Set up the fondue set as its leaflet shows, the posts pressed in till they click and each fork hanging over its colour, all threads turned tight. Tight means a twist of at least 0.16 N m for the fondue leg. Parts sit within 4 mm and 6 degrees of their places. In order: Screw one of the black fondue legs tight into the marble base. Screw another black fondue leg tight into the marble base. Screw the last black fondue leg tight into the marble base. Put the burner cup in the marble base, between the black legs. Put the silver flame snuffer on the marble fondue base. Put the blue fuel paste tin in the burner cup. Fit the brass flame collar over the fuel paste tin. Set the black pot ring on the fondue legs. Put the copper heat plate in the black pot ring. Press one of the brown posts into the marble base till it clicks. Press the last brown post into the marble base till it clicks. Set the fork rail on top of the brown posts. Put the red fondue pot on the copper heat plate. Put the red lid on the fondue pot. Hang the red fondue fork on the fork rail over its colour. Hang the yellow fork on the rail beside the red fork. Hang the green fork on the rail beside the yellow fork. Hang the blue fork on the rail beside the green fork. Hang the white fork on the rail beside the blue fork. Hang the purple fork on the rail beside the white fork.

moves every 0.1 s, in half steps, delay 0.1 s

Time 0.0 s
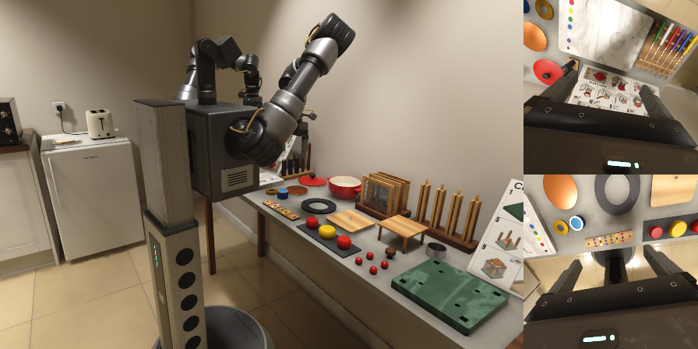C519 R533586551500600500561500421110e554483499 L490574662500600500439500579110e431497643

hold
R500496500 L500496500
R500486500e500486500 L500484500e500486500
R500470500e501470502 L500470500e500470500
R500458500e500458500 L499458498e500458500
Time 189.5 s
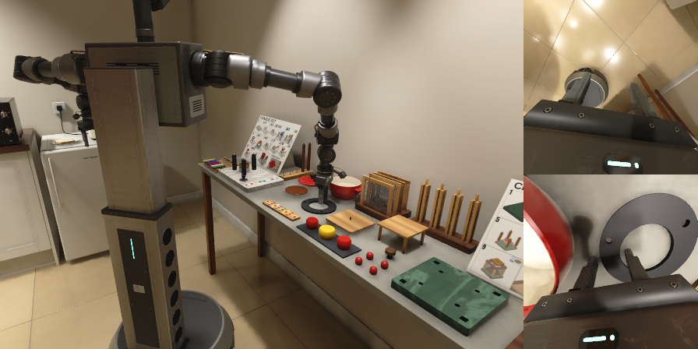C519 R570646572500600501453500412049e560523540 L284601649500600500550500586068e253507604

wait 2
R500500500500500500460
R499500498500500500460
R499500498500500500460
R500500500500500500466
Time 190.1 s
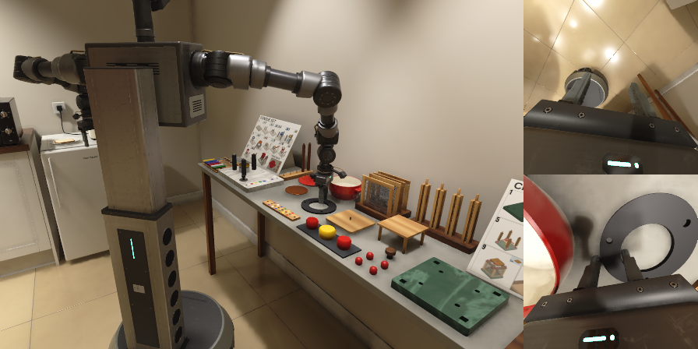C519 R570646571500600500453500412034e560523540 L284601649500600500550500586068e253507604

hold
hold
R497486504
R493464508
R481446524
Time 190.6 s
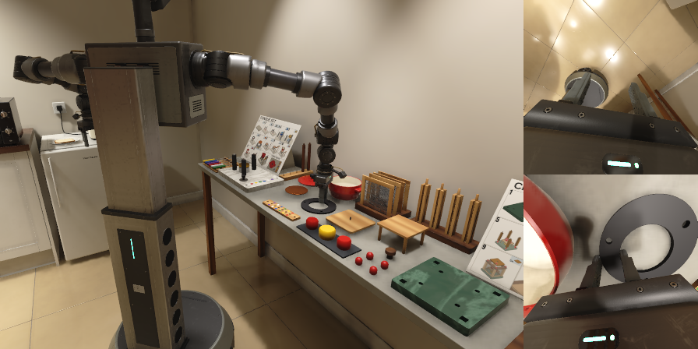C519 R569644572500600501453501412033e560521538 L284601650500600500550500586068e253507604

R460440545
R442444566
R436452576
R435462579
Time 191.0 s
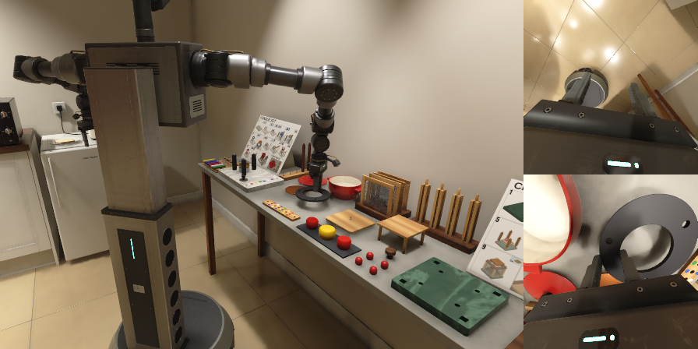C519 R560632582500600501453501412033e560517541 L284601649500600500550500586068e253507604

R434466577
R432468578
R432468581e485494580
R432470578e481490584
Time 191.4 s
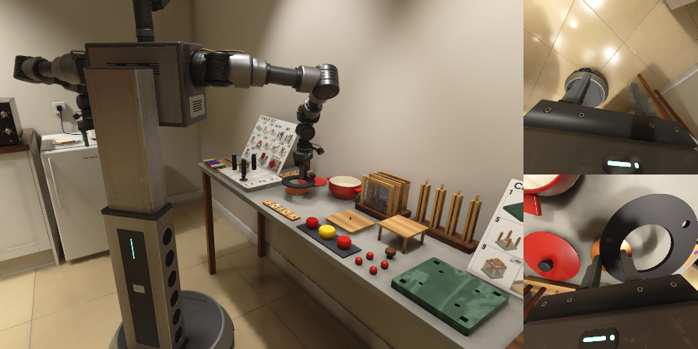C519 R546625599500600501453501412033e558517555 L284601649500600500550500586068e253508604

R431470579
R432472578
R432470578
R433470580
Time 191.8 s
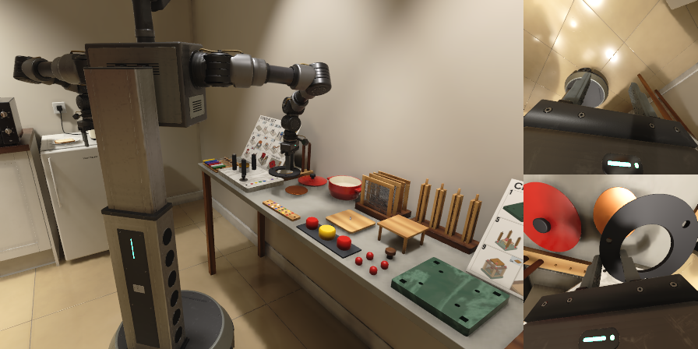C519 R532620616500600500453500412033e553515572 L284601650500600500550500586068e253508604

R432470581
R431470579
R431470579
R432470578
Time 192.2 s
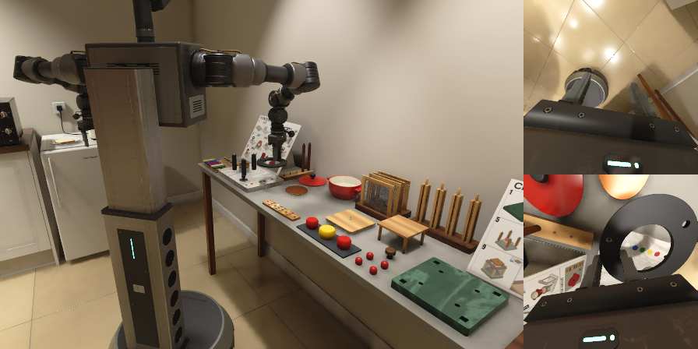C519 R517613633500600500453500412033e543514590 L284601650500600500550500586068e253508604

R434470577
R432472578
R432474581
R430482582500498500500
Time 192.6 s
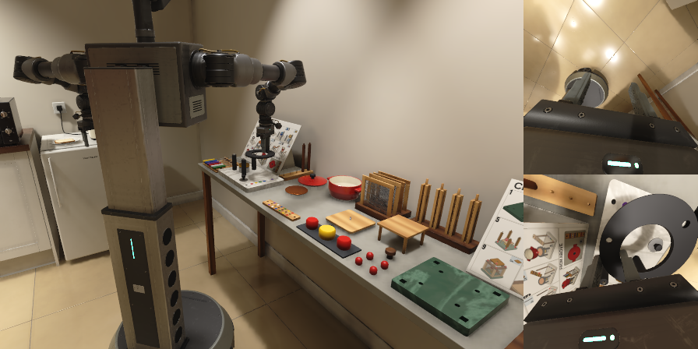C519 R503608650500600500453500412033e529512605 L284601649500600500550500586068e253508604

R432490581
R435504574
R446522562
R463534542
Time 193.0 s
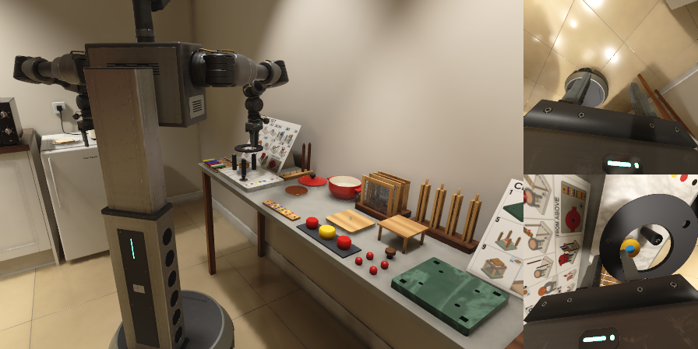C519 R488607667500600500453500412033e510514617 L284601650500600500550500586068e253508604

R483536520
R497526506
R500512500
hold
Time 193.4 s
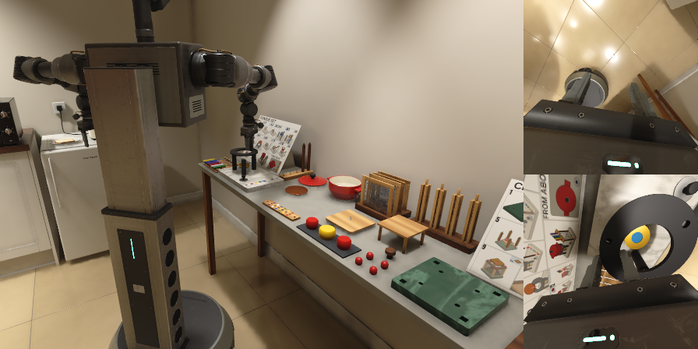C519 R485614671500600501453501412033e505518620 L284601650500600500550500586068e253508604

hold
R499496498498500501500
hold
R502498499
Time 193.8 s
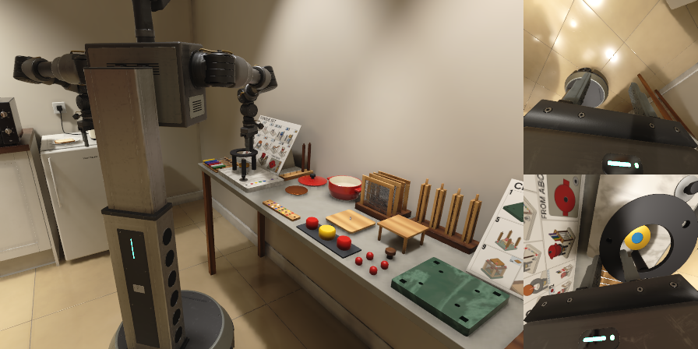C519 R485614671500600500453500412033e505518620 L284601650500600500550500586068e253508604

hold
hold
R498498496
R497504495498498501500
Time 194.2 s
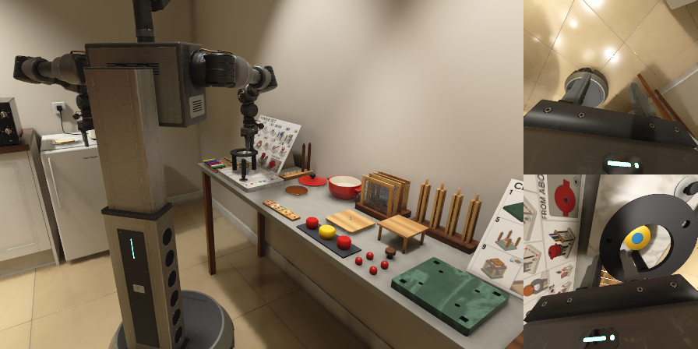C519 R485614671500600500453500412033e505518620 L284601650500600500550500586068e253508604

R498510496
R499516498
R500518500500500500500
R499514498
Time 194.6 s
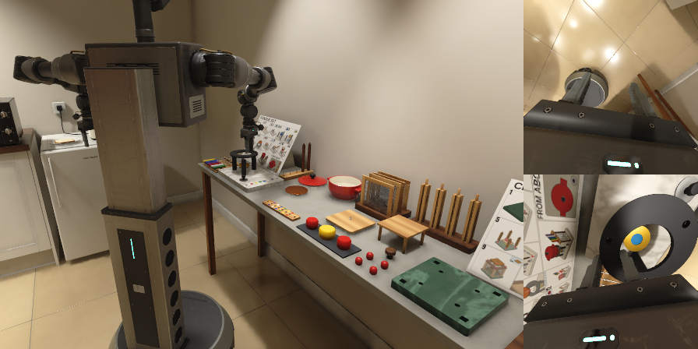C519 R484617671500600500454500411033e504521620 L284601650500600500550500586068e253508604

hold
hold
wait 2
R502500499500500500540
R500500500500500500540
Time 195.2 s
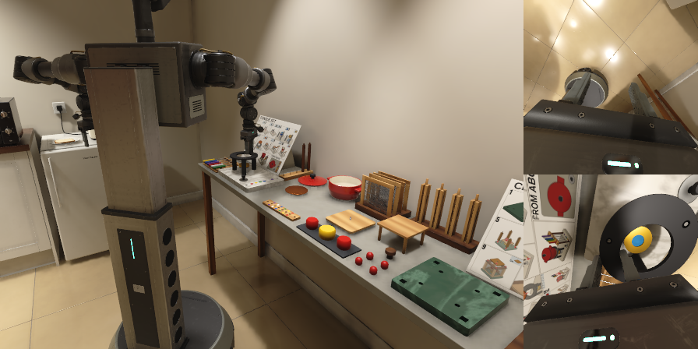C519 R484618671500600500454500411033e504521620 L284601650500600500550500586068e253508604

R500500500500500500540
R500500500500500500539
R502500499
hold
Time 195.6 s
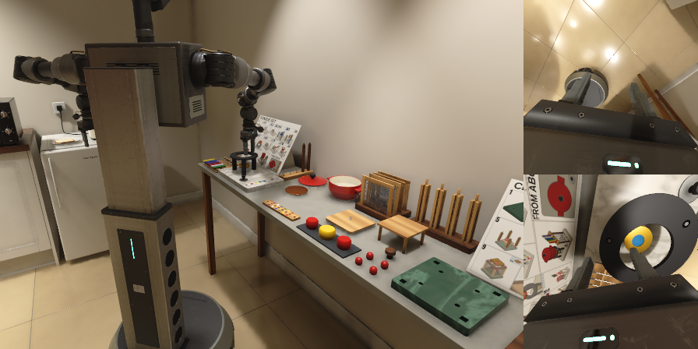C519 R484618671500600500454500411076e504521620 L284601650500600500550500586068e253508604

hold
hold
R500488500
R500466500
R510448488
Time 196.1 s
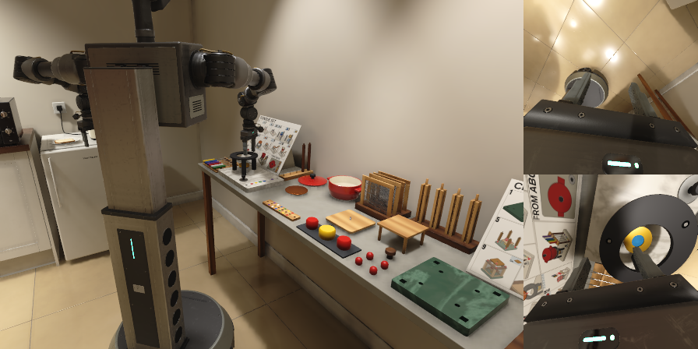C519 R485617671500600500454500411076e505519619 L284601650500600500550500586068e253508604

R526438468
R547450444
R566478423e591472446
R576508411
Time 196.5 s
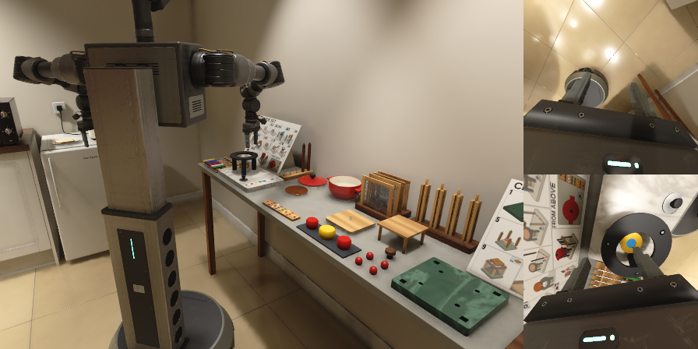C519 R491606662500600501454501411076e521511611 L284602650500600500550500586068e253508604

R578524408
R576534408
R574536412
R573538410
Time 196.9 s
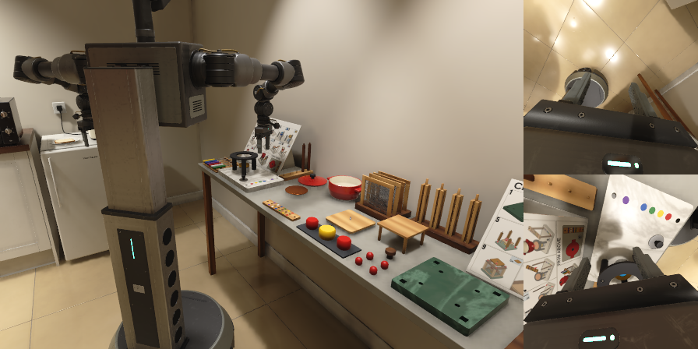C519 R508611643500600501454501411076e538514595 L284601650500600500550500586068e253508604

R575540409
R576542411
R574542412
R574544412
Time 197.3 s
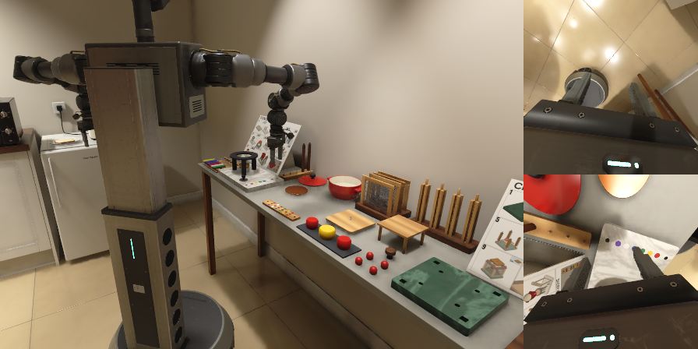C519 R524620624500600501454500411076e550517577 L284601649500600500550500586068e253508604

R572546413500502500500
R567548420
R556548430
R541544449
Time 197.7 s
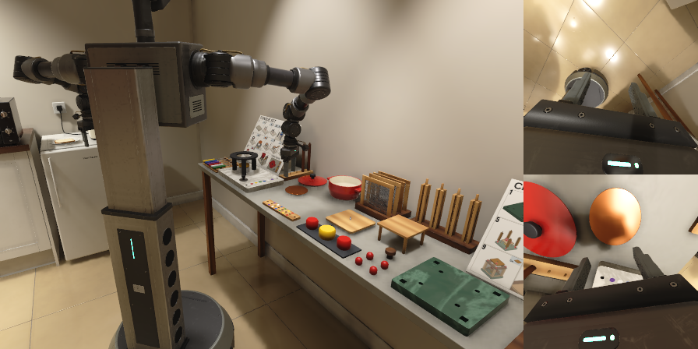C519 R538630606500600500453500412076e556521561 L284601649500600500550500586068e253508604

R527540470
R511528487
R503512496
hold
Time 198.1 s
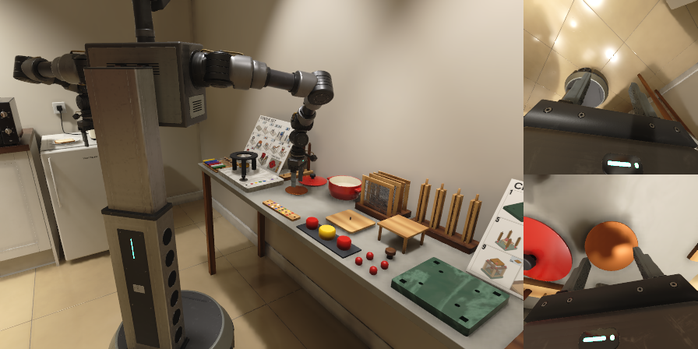C519 R543637601500600501453500412076e556524559 L284601649500600500550500586068e253508604

hold
R500498500500500500534
hold
R500500500
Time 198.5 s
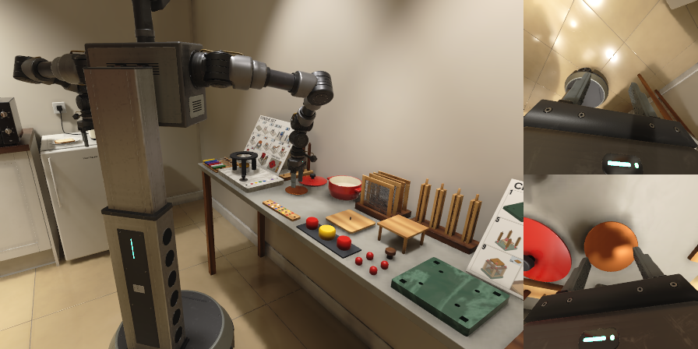C519 R543637601500600501453500412077e556524559 L284601649500600500550500586068e253508604

hold
hold
hold
R498502501
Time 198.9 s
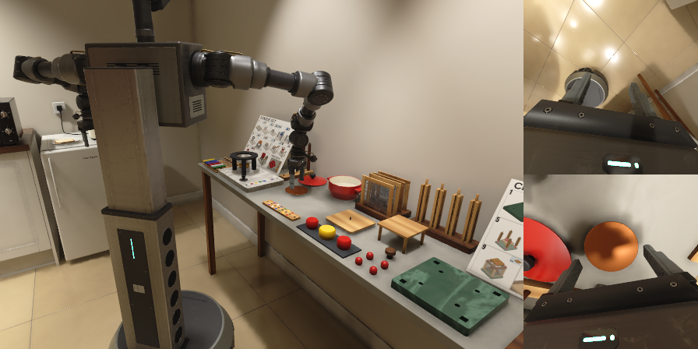C519 R543637601500600501453500412110e556524559 L284601649500600500550500586068e253508604

R491516505e493504522
R484532508e488516529
R489538508499500498500
R498534501
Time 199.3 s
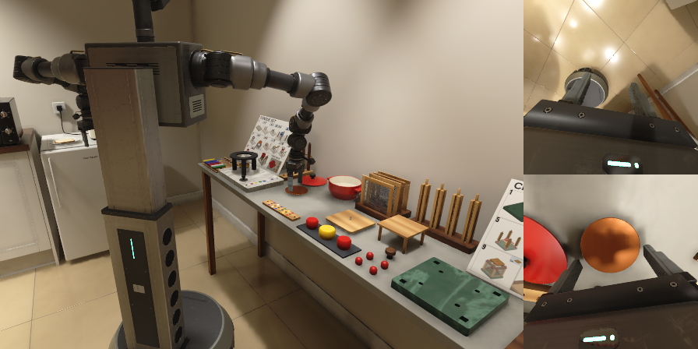C519 R541642602500600500453500412110e554526563 L284601650500600500550500586068e253507604

R511520494
R515506490
R511500492
hold
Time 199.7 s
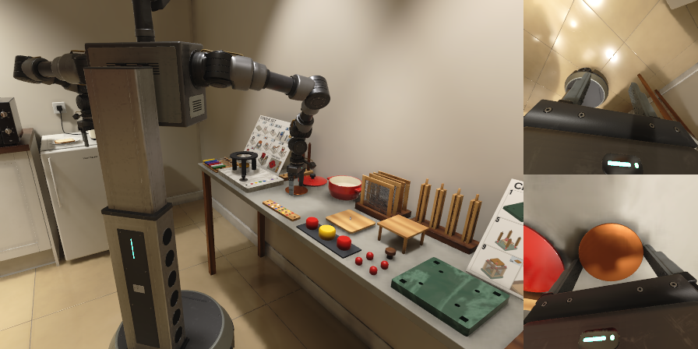C519 R543645600501600500453500412110e554528563 L284601649500600500550500586068e253507604

hold
hold
hold
R500500500500500500460
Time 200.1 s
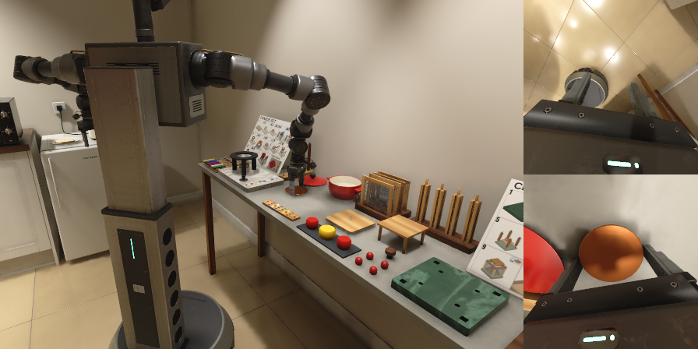C519 R543645601501600500453500412110e554528563 L284601650500600500550500586068e253507604

R500500500500500500460
R500500500500500500460
R500500500500500500490
R498496501500500500490
R495474503500500500490
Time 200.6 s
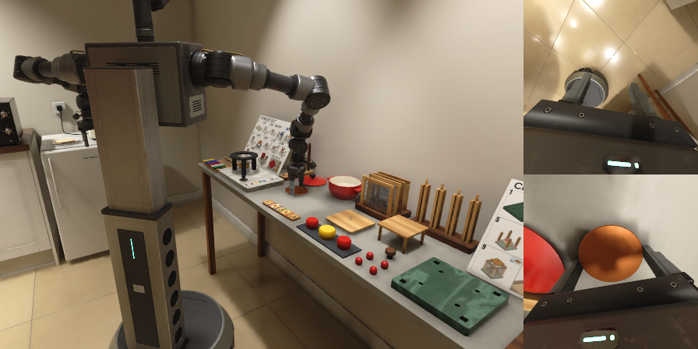C519 R543645601501600500453500412106e554528563 L284601650500600500550500586068e253507604

R488450511
R467436531
R446434548
R431438563
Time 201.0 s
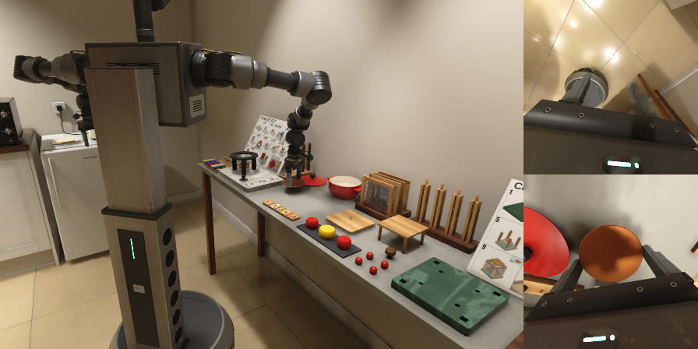C519 R537633606501600500453501412106e555522565 L284601649500600500550500586068e253507604

R426444566498500501500
R422450567
R424454567
R424456567e459482578
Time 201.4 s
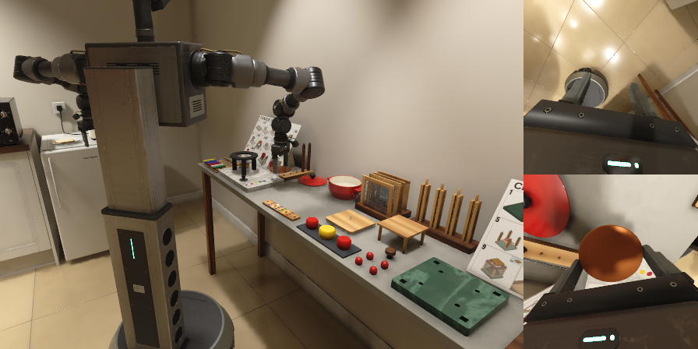C519 R521622621500600499453500412106e549519579 L284601650500600500550500586068e253507604

R423456569e455478578
R423458569e449482576
R422458567e448480570
R421460568
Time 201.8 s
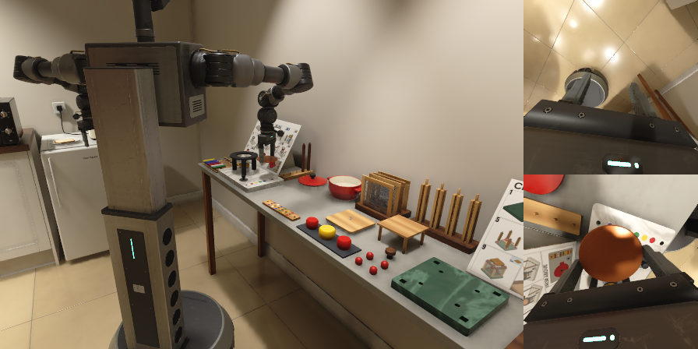C519 R504613635500600499453499412106e538515595 L284601650500600500550500586068e253508604

R422462570
R420468571
R418476572
R427496563
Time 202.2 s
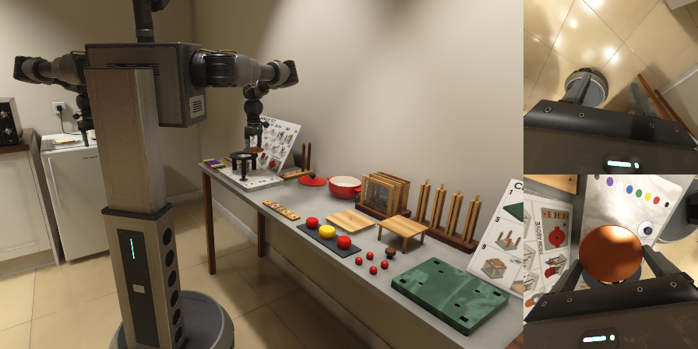C519 R487607650500600499453499412106e523512610 L284601650500600500550500586068e253508604

R439516552
R465530532
R485530515
R496520502
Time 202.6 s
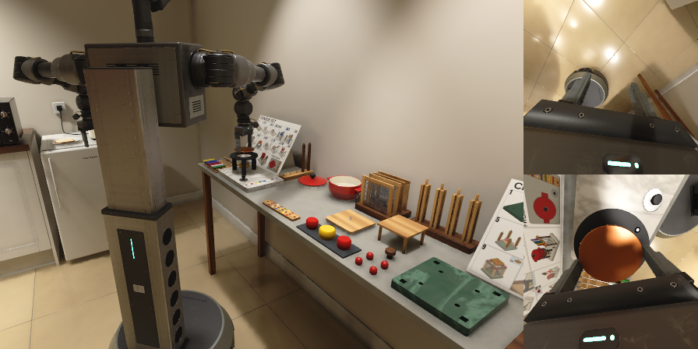C519 R478612658500600499453499412106e512516616 L284602650500600500550500586068e253508604

hold
hold
hold
R500498500
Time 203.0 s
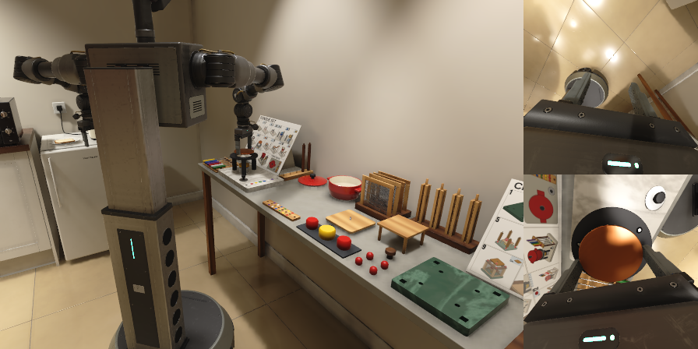C519 R478613658500600499453500412106e512517616 L284601650500600500550500586068e253508604

hold
R502500499502500499500
R499502498
R498506496501500497500
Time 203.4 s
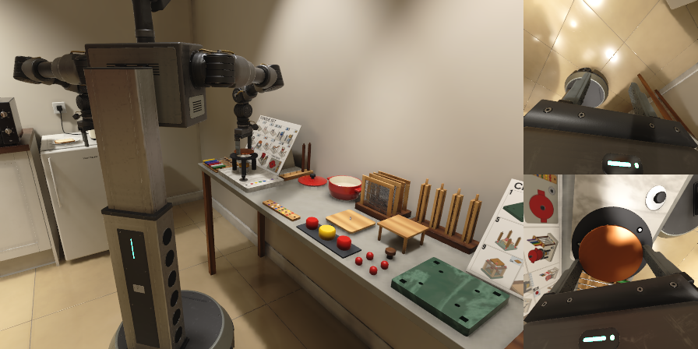C519 R478613658501600500453500412106e512517616 L284601650500600500550500586068e253508604

R499510498
R500516500
R500516500
R502512499
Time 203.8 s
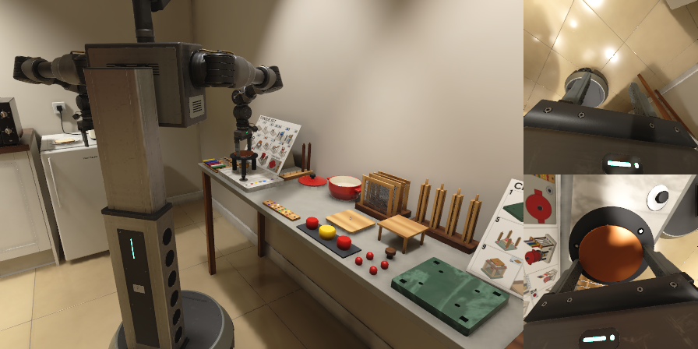C519 R478616658502600500453501412106e511519617 L284601650500600500550500586068e253508604

R502504499
hold
hold
R500502500502500499510
hold
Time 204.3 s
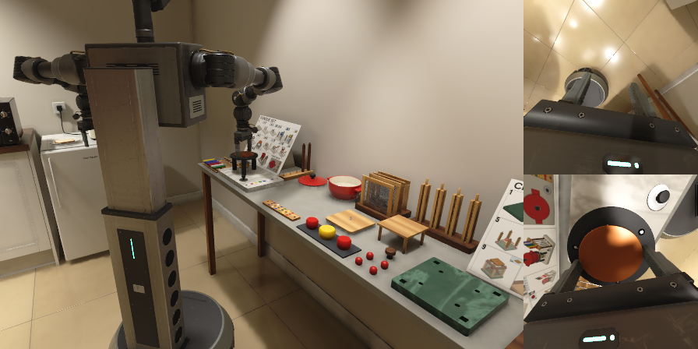C519 R478617658501600500453500412106e511519616 L284601650500600500550500586068e253508604

R502490499
R504468498
R524450499501508502500
R563448495503520505500
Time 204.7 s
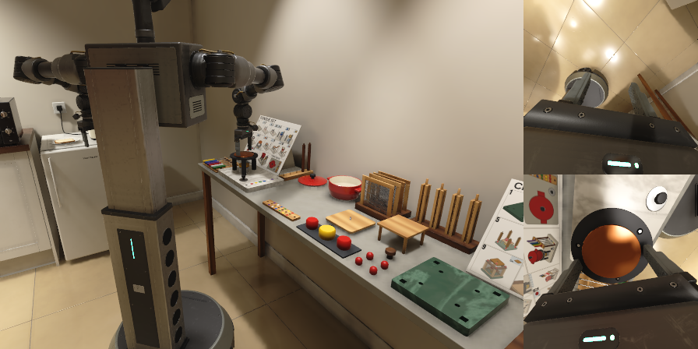C519 R480611658501600500451501413110e514516615 L284602650500600500550500586068e253508604

R596454490507534510500
R616466489511544512500
R626472491512550514500
R629476492514552513500
